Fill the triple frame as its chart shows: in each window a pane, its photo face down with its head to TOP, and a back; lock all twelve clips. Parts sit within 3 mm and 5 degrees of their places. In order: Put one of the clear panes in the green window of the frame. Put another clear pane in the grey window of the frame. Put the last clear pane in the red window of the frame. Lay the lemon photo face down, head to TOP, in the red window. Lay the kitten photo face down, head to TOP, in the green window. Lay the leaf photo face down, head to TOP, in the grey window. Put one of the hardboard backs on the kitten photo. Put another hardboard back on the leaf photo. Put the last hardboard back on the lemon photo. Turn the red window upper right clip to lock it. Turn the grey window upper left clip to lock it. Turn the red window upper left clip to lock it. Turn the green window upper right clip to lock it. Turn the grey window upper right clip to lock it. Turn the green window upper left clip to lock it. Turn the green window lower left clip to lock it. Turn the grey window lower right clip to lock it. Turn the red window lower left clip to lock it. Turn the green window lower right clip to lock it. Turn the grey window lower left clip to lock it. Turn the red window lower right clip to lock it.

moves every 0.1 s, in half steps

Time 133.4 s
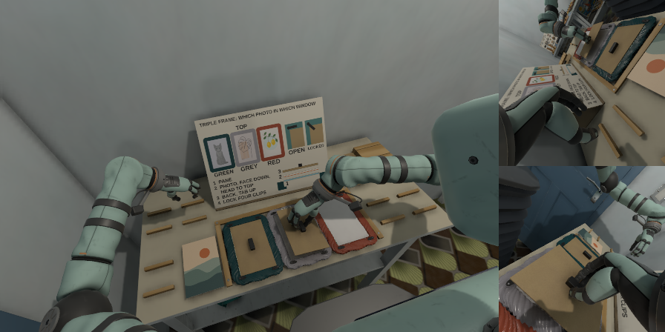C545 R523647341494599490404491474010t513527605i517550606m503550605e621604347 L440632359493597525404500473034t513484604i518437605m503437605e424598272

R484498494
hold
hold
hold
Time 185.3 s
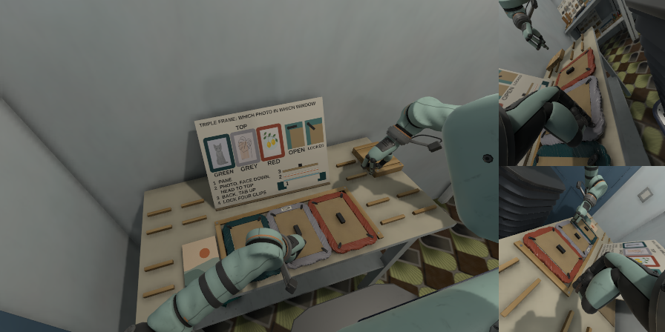C545 R582632376500600500404500472000t518537568i515539604m505536563e655577335 L517653320500600500428500431000t518462567i515462604m505463563e439625266

L496478499500506500500
L494490497501514499500
L488496495501524499500
L484498494500532500500e480478501
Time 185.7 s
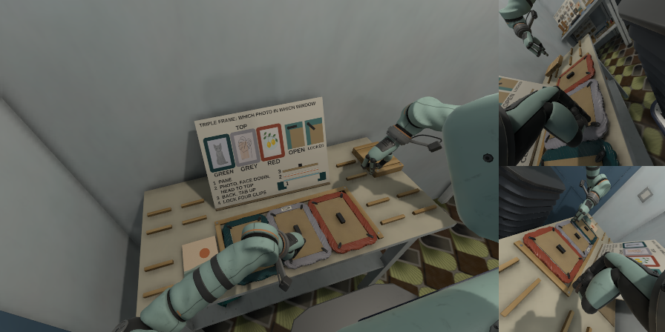C545 R582632376500600500404500472000t518537568i515539604m505536563e655577335 L515650320500600500421500439000t518462567i514460605m505463563e436621267

L483498495500536500500e483478504
L483496495500538500500
L484496494500538500500
L484498494500538500500
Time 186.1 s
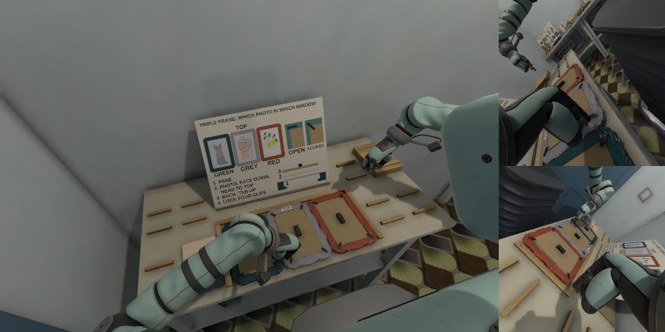C545 R582631376500600500404500472000t518537568i515539604m505536563e655577335 L512650319500600500407500463000t518462567i514460605m505463563e432616268

L483498495500536500500
L483496495500536500500
L484496494500538500500
L484498494499538501500
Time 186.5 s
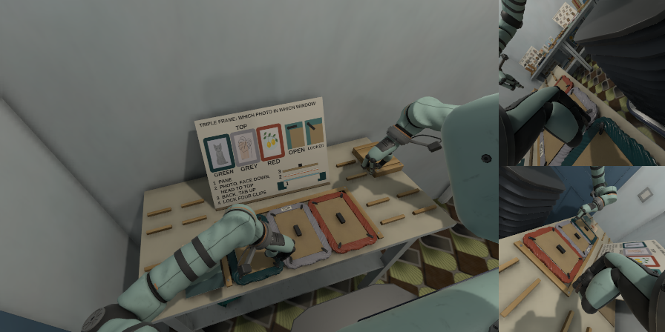C545 R582631376500600500404500472000t518537568i515539604m505536563e655577335 L508650318500600501400500491000t518462567i514460605m505463563e430612271

L483498495499536501500e502492515
L483496495500534500500
L488496495500528500500
L493498496500518500500
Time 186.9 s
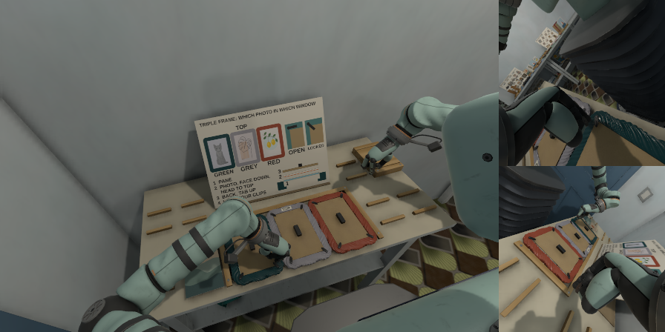C545 R582632376500600500404500472000t518537568i515539604m505536563e655577335 L505650317500600500401500517000t518462567i514460605m505463563e430610274

L497506497500508500500
L497516497
L500516497
L500514497
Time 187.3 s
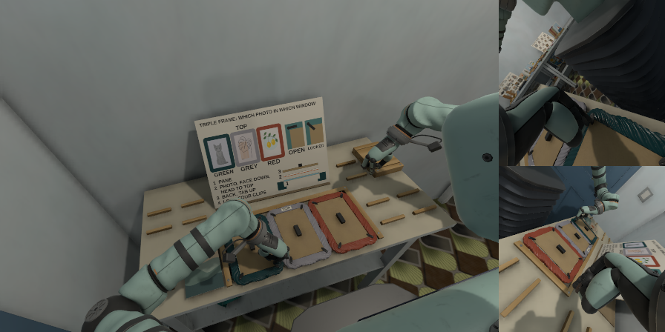C545 R582632376500600500404500472000t518537568i515539604m505536563e655577335 L504653317500600500402500520000t518462567i514460605m505463563e431611273

hold
hold
hold
Li500499500
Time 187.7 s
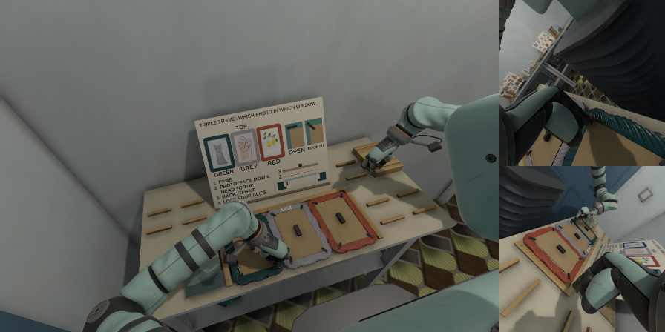C545 R582632376500600500404500472000t518537568i515539604m505536563e655577335 L504653317500600500402500520000t518462567i515460604m505463563e431611273

L497502497
hold
L496502496i500498501
Li499497501
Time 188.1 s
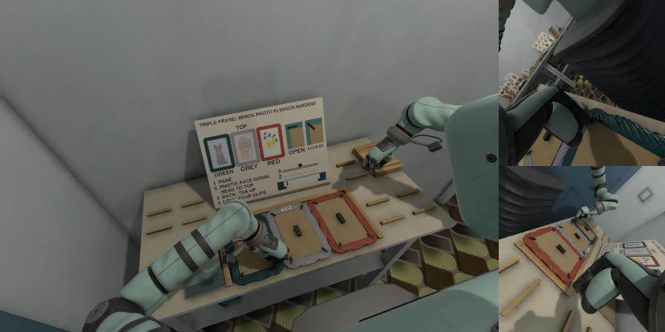C545 R582632376500600500404500472000t518537568i515539604m505536563e655577335 L504653317500600500402500520000t518462567i515459605m505463563e431611273

hold
L498500496i500501500
L500488497i500499500
L497476497i500499500
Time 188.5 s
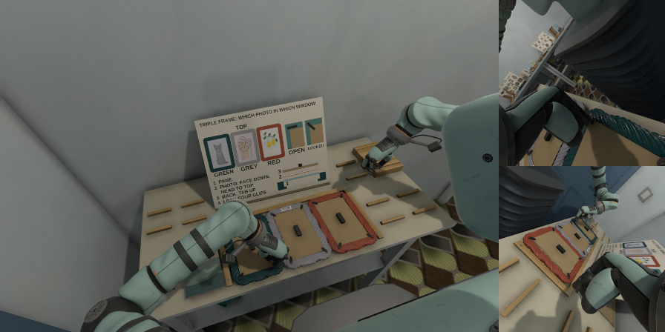C545 R582632376500600500404500472000t518537568i515539604m505536563e655577335 L504652317500600500402500520000t518462567i514460605m505463563e430611273

L489476501500498500500i500501500
L476482508500494500500
L456478519500488500500i500501500
L436472529500482500500
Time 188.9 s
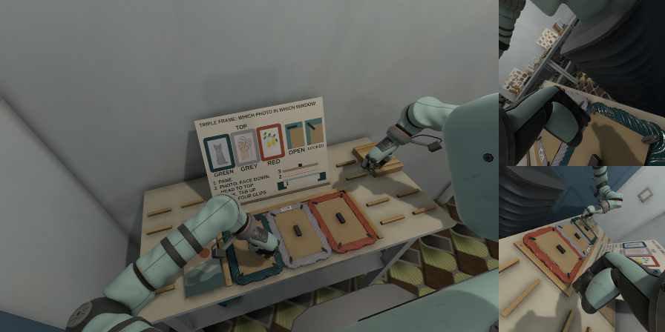C545 R582631376500600500404500472000t518537568i515539604m505536563e655577335 L496647320500600500401500514000t518462567i514460605m505463563e427606272

L424470533500478500500
L418468534500476500500
L417466535500476500500
L418466537500476500500
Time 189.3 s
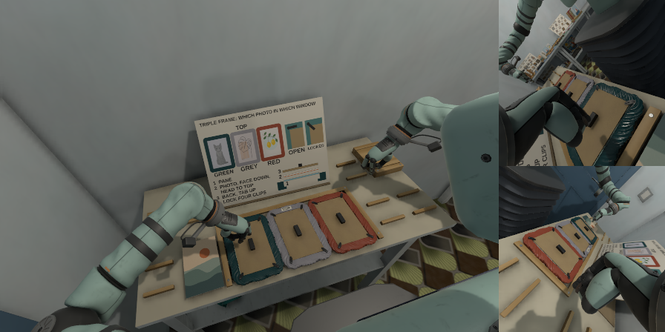C545 R582631376500600500404500472000t518537568i515539604m505536563e655577335 L478640329501600500400501495000t518462567i514460605m505463563e422598266

L418468537501476501500
L424470533500478503500
L453480519
L485490505500496500500
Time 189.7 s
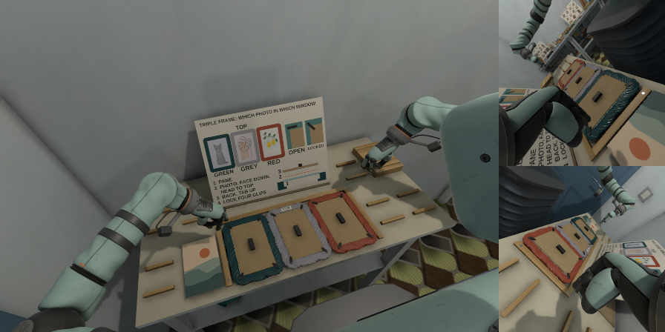C545 R582631376500600500404500472000t518537568i515539604m505536563e655577335 L465636334500600500401500483000t518462567i514460605m505463563e419592265

hold
hold
hold
hold
L469486513501492501500
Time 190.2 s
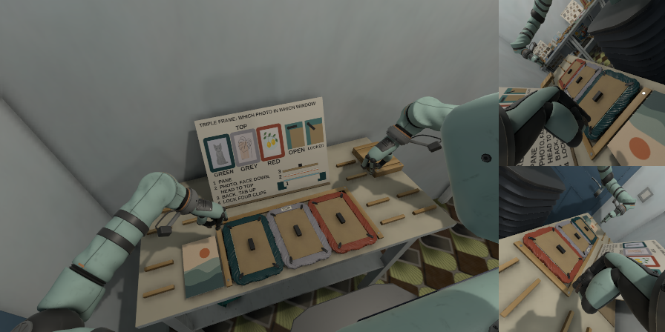C545 R582631376500600500404500472000t518537568i515539604m505536563e655577335 L464635335500600500402500482000t518462567i514460605m505463563e419592264

L442476525501484501500
L451478521500486500500
L469486513500490500500
L485492505
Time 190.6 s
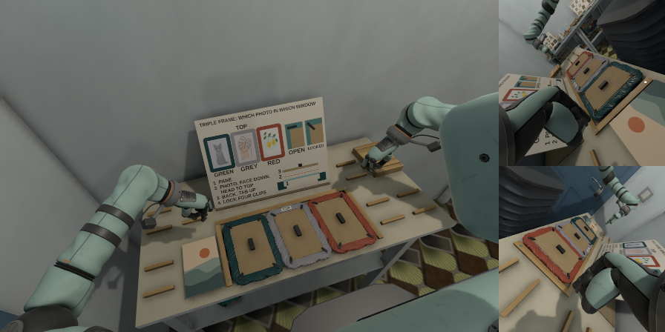C545 R582631376500600500404500472000t518537568i515539604m505536563e655577335 L455632339500600500404500473000t518462567i514460605m505463563e418589264

hold
hold
hold
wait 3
R489502485500504500500
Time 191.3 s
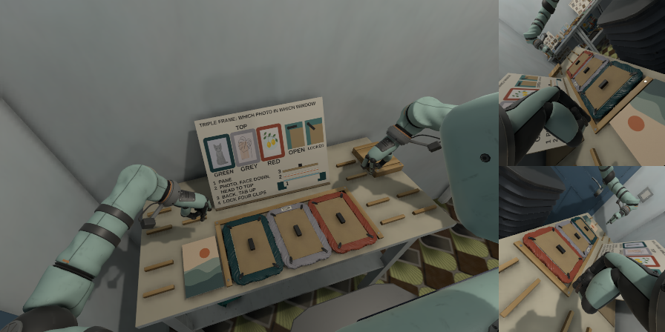C545 R582632376500600500404500473000t518537568i515539604m505536563e655577335 L455632339500600500404500473000t518462567i514460605m505463563e418589264

R474508469500510500500
R458516448500514500500
R443522432500518500500
R437524424500522500500
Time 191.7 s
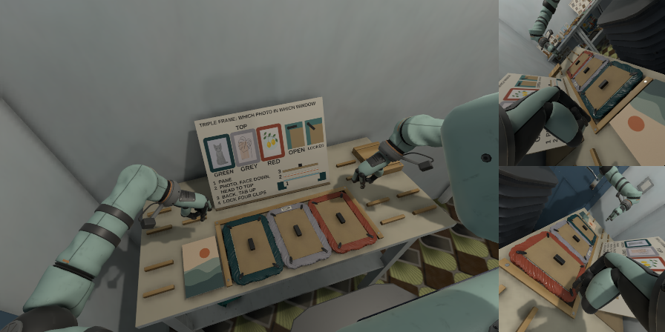C545 R571636364501600500401501485000t518537568i515539604m505536563e656578334 L455632339500600500404500473000t518462567i514460605m505463563e418589264

R435526422500522500500
R434526421499522501500
R434524421500522503500
R434524421501520501500
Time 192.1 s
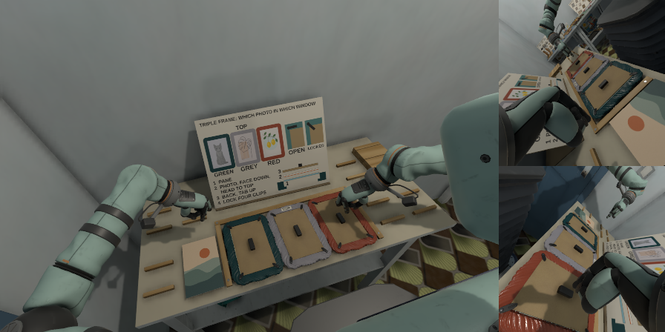C545 R556643347500600500400500501000t518537568i515539604m505536563e652584337 L455632339500600500404500473000t518462567i514460605m505463563e418589264

R435524422500520500500
R435524425499522501500
R438524428500522503500
R452516443501518501500
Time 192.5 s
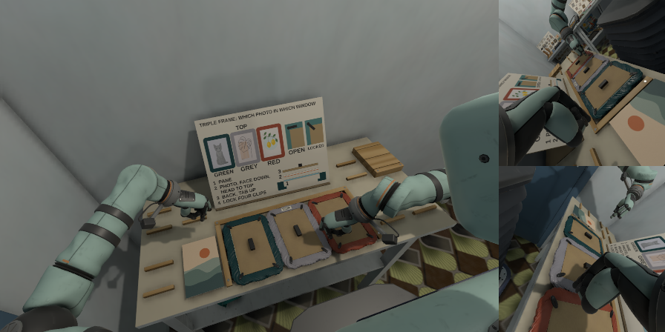C545 R542649331500600500401500517000t518537568i515539604m505536563e639599341 L455632339500600500404500473000t518462567i514460605m505463563e418589264

R470510462501512501500
R486514479
R497518492
R501516499500500500500
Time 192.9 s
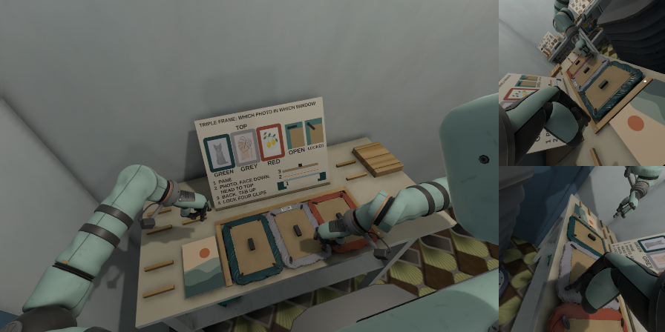C545 R539652327500600500402500520000t518537568i515539604m505536563e634606340 L455632339500600500404500473000t518462567i514460605m505463563e418589264

R503514500
L501496499
hold
hold
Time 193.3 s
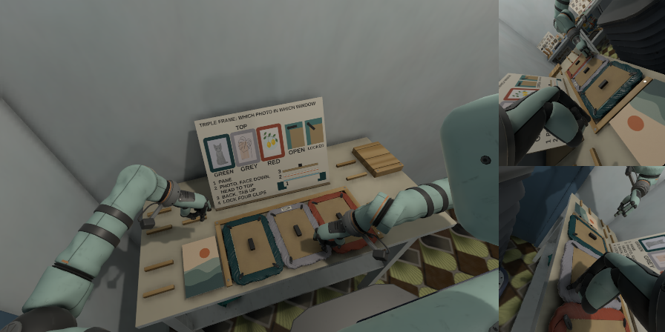C545 R539653327500600500402500520000t518537568i515538604m505536563e634607339 L454632339500600500404500473000t518462567i514460605m505463563e418589264

R501504499
Ri499502501
R503502497
R501502496
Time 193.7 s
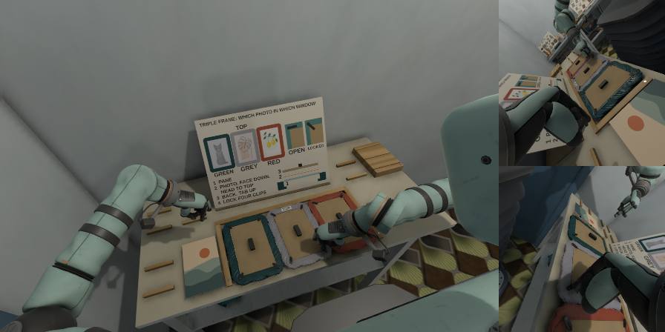C545 R539653327500600500402500520000t518537568i515538604m505536563e634607340 L454632339500600500404500473000t518462567i514460605m505463563e418589264

Ri499504501
hold
Ri499505502
R504490498
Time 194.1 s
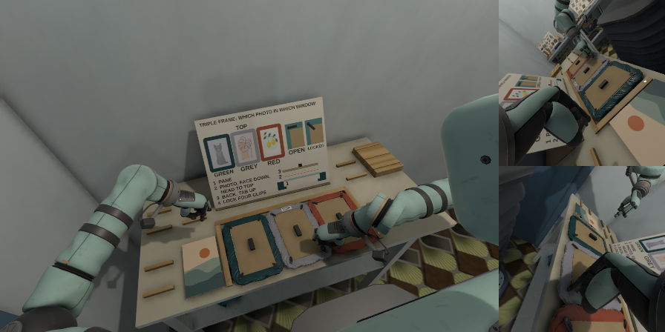C545 R539653327500600500402500520000t518537568i515540604m505536563e634608340 L455632339500600500404500473000t518462567i514460605m505463563e418589264

R506478500i499505502
R512476511500498500500i500501500
R524480524500492500500i500498499
R543478545500486500500
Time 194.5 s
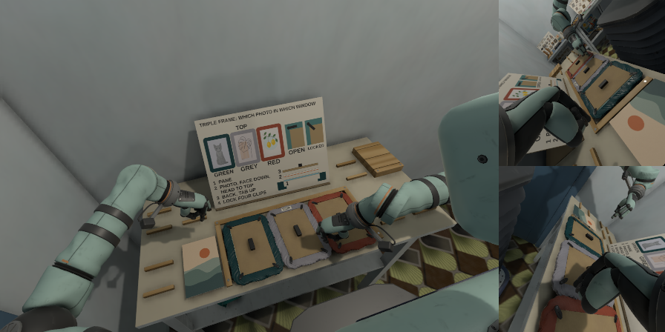C545 R542649331500600500401500516000t518537568i514541605m505536563e637602341 L454632339500600500404500473000t518462567i514460605m505463563e418589264

R561474564500482500500i500497499
R567470575500478500500i500497499
R569466579499478499500
R570466580499478499500i500499500e540438482
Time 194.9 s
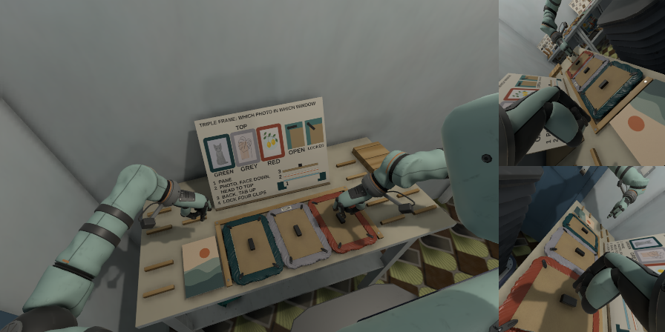C545 R557642348500600500400500500000t518537568i515539604m505536563e649584339 L455632339500600500404500473000t518462567i514460605m505463563e418589264

R570468580500478500500
R570468577500476500500i500501501
R570466577500476500500
R567468575500478500500
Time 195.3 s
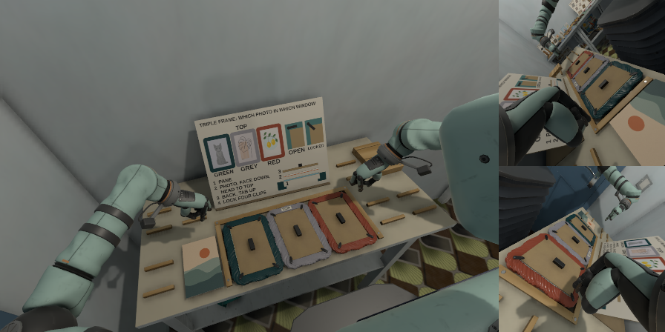C545 R573635366500600500401500483000t518537568i515539604m505536563e656576335 L455632339500600500404500473000t518462567i514460605m505463563e418589264

R563470568500478500500
R546478550500484500500
R528486531501490499500
R515492513
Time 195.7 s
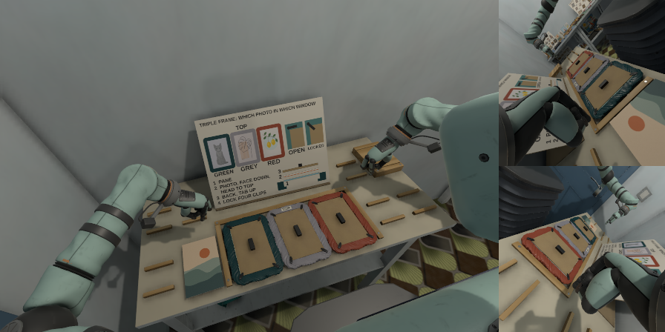C545 R582631376499600500404499473000t518537568i515539604m505536563e655576335 L455632340500600500404500473000t518462567i514460605m505463563e418589264

hold
hold
hold
hold
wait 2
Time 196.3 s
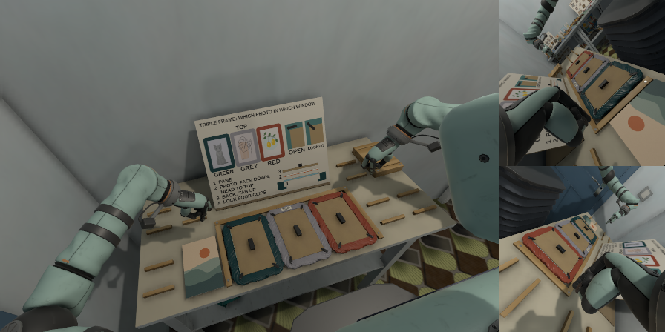C545 R582631376500600500404500473000t518537568i515539604m505536563e655575335 L455632339500600500404500473000t518462567i514460605m505463563e418589264

L518502492500496500500
L538508485500492500500
L563516479500486500500
L584522473500480500500
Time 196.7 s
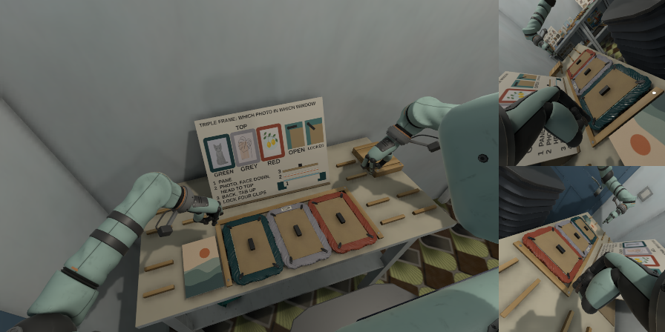C545 R582631376500600500404500473000t518537568i515539604m505536563e655575335 L465635336500600500406499465000t518462567i514460605m505463563e418591263

L593524469500478500500e505528491
L596524468501478499500
L596526468501478499500
L596526468501478499500
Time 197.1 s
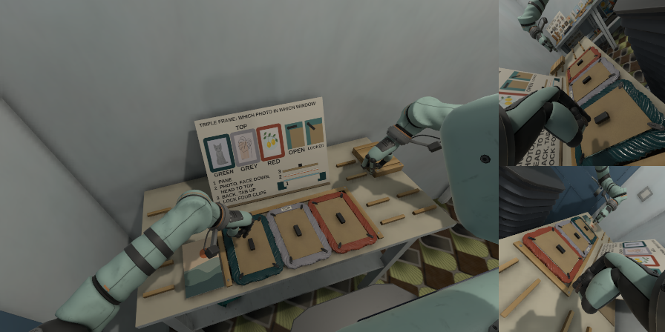C545 R582631376500600500404500473000t518537568i515539604m505536563e655575335 L486641330499600500414499449000t518462567i514460605m505463563e420597262

L595526467501478499500
L595526467500478500500e535562524
L593524469499478499500
L589522470501480499500
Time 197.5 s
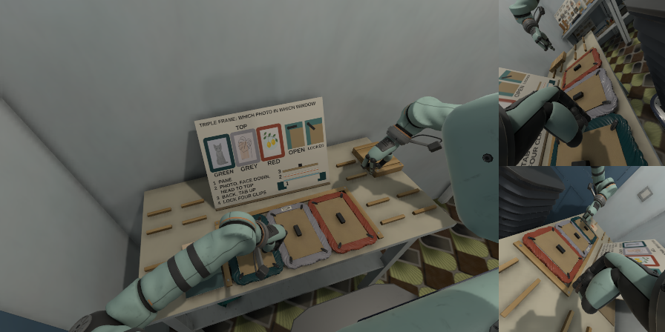C545 R582631376500600500404500473000t518537568i515539604m505536563e655575335 L507647323500600499424499435000t518462567i514460605m505463563e427609267

L570516477501484499500
L546512485500488500500
L521514492
L504516496
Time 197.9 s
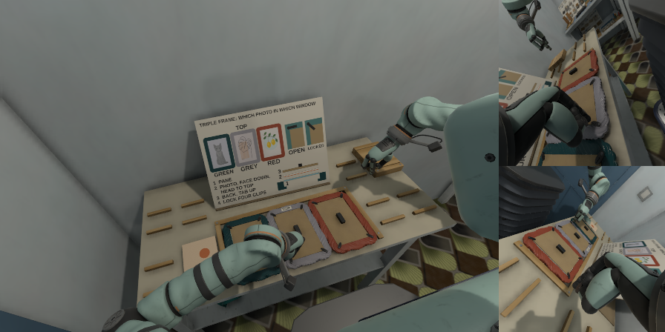C545 R582631376500600500404500473000t518537568i515539604m505536563e655575335 L516651321500600500428500430000t518462567i514460605m505463563e435618270

L500516497
L500514497
hold
L499500499
L499500499
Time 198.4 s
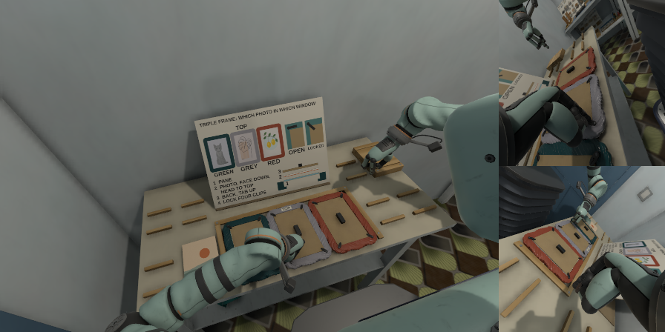C545 R582631376500600500404500473000t518537568i515539604m505536563e655575335 L516654321500600500428500430000t518462567i515460604m505463563e435620269

L500500497
L501500499i500499500
L503500497
hold
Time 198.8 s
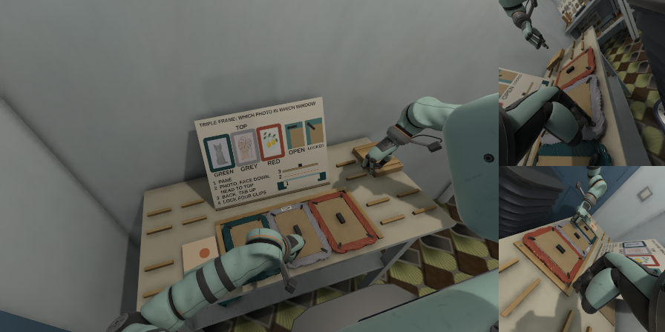C545 R582632376500600500404500473000t518537568i515539604m505536563e655575335 L516654321500600500428500430000t518463567i515461604m505463563e436620269

L501498496
Li500499500
L501494499
L501482499
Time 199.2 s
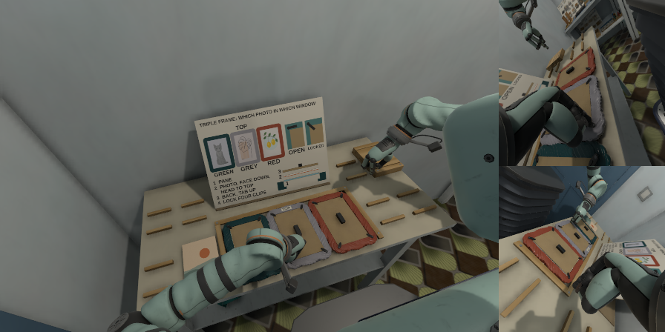C545 R582631376500600500404500473000t518537568i515539604m505536563e655575335 L517653320500600500428500430000t518463567i515462604m505463563e436620269

L497472497
L485476502500502500500i500499500
L468482509500508500500
L440480516500514500500
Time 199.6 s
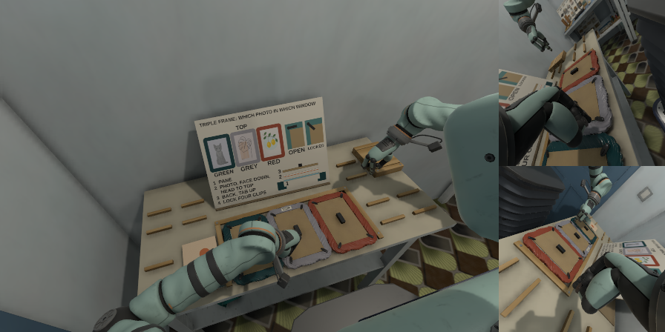C545 R582631376500600500404500473000t518537568i515539604m505536563e655575335 L512649322500600500425500434000t518463567i515462604m505463563e433616270

L416474524500520500500i500499500e448436474
L404470529500522500500e450432471
L401468529500522500500e459432474
L398466529500522500500i499500500e469438477
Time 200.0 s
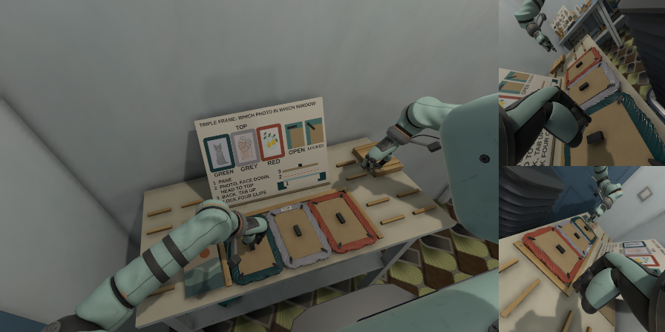C545 R582631376500600500404500473000t518537568i515539604m505536563e655575335 L490642328500600500415500447000t518463567i515462604m505463563e422601264

L398466529500522500500e478450483
L401466529500524500500i500499501e485464492
L401468529500524500500i500498501
L404468529500522500500
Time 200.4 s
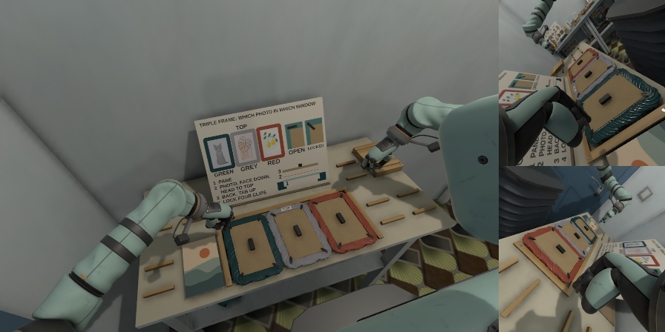C545 R582631376500600500404500473000t518537568i515539604m505536563e655576335 L468636335500600500407500462000t518463567i515461604m505463563e418592261

L411470527500520500500
L434478519499516501500
L461486510499510501500
L482492502500506503500
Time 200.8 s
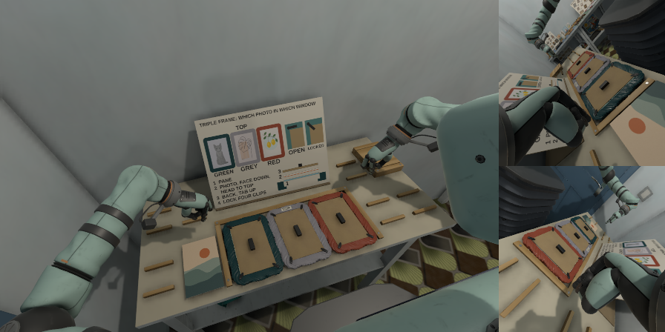C545 R582631376500600500404500473000t518537568i515539604m505536563e655575335 L455632339501600500404501472000t518463567i515460605m505463563e418588264

L496496499
hold
hold
hold
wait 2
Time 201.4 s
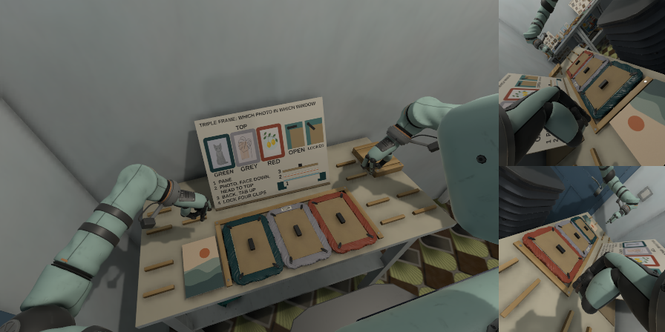C545 R582631376500600500404500473000t518537568i515539604m505536563e655575335 L455632339500600500404500473000t518463567i515460605m505463563e418588264

L517502494500496500500
L538508485500492500500
L563516479500486500500
L584522473500480500500
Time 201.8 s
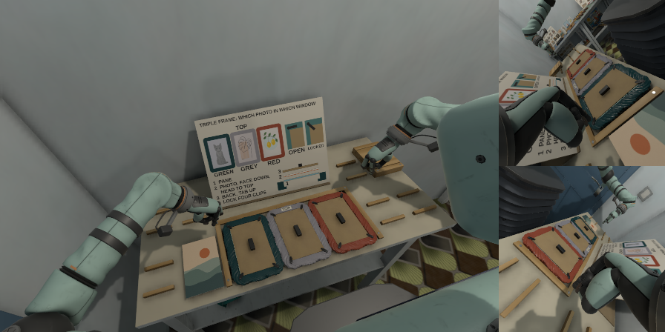C545 R582631376500600500404500473000t518537568i515539604m505536563e655575335 L465635336499600500406499465000t518462567i515460605m505463563e418590263

L593524469501478499500
L596526468501478499500
L596526468501478499500
L596524468500478497500
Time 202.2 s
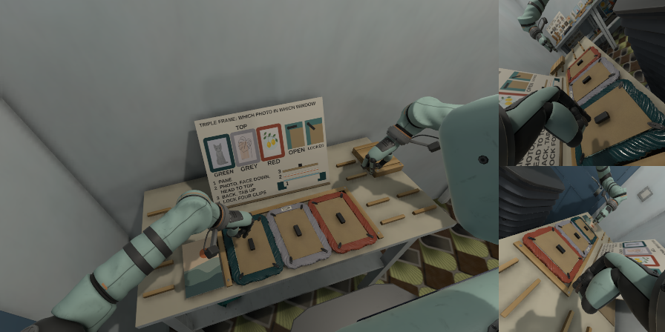C545 R582631376500600500404500473000t518537568i515539604m505536563e655576335 L486641330500600500414500449000t518462567i515460605m505463563e419595262

L596526468499478499500
L595526467500478500500e535562527
L593524469500478500500
L589522470501478499500
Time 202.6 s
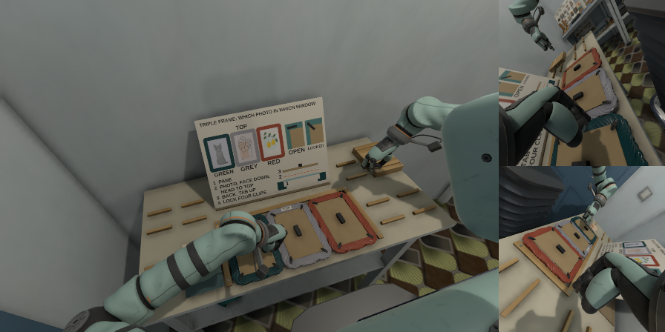C545 R582631376500600500404500473000t518537568i515539604m505536563e655575335 L507647323500600499424499436000t518462567i515460605m505463563e426607268

L570516477501484499500
L546512485501490499500
L522514490500494500500
L505516494
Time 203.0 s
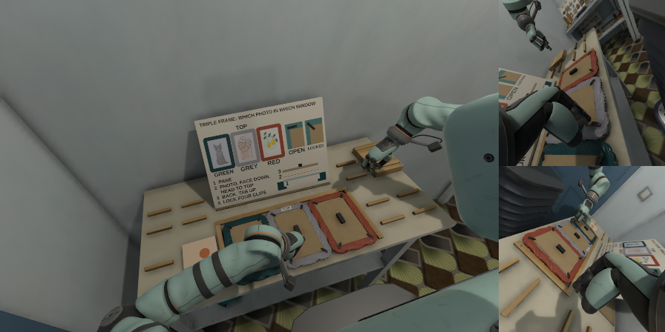C545 R582631376500600500404500473000t518537568i515539604m505536563e655575335 L516651321500600500429500430000t518462567i515460605m505463563e434617271

L498516496
L499514499
hold
L499500499
L500500497
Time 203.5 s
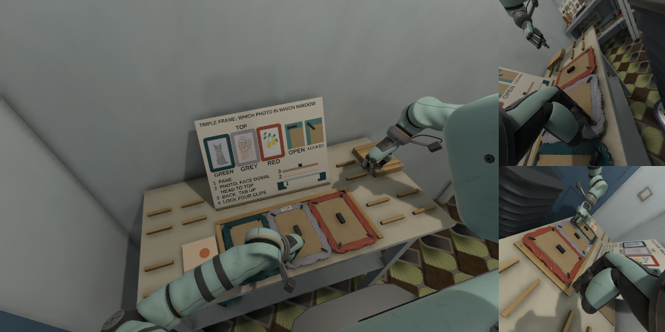C545 R582631376500600500404500473000t518537568i515539604m505536563e655575335 L516654321500600500428500430000t518462567i515460604m505463563e434618270

L501500499i499499500
L501500499
L503498497
hold
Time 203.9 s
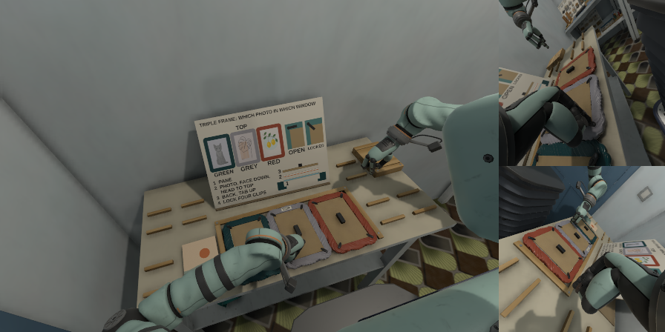C545 R582631376500600500404500473000t518537568i515539604m505536563e655575335 L516654321500600500428500430000t518463567i515461604m505463563e435619270

L503498497
Li499497501
L500494497i499498501
L499482499i500498501
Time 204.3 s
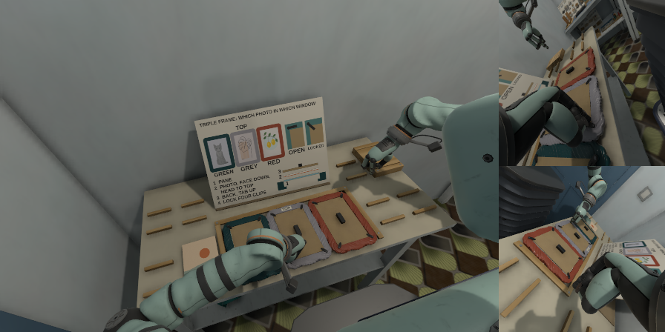C545 R582631376500600500404500473000t518537568i515539604m505536563e655575335 L517654320500600500428500430000t518463567i514460605m505463563e435619270

L496472499
L485476502500504500500
L469482507500508500500i500501500
L440480516500514500500
